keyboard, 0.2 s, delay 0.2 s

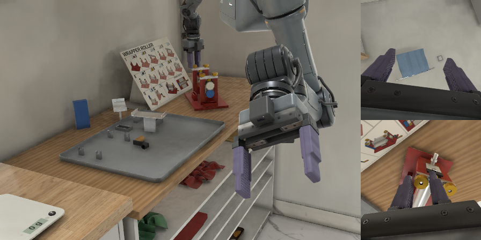R 47 488 2041, 0 100 0, 77 0 64, 33. L 120 291 524, -11 54 -83, 81 -44 -39, 94. Base. Camera 1499, -1 35 94, 100 4 0

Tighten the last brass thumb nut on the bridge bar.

R> q24
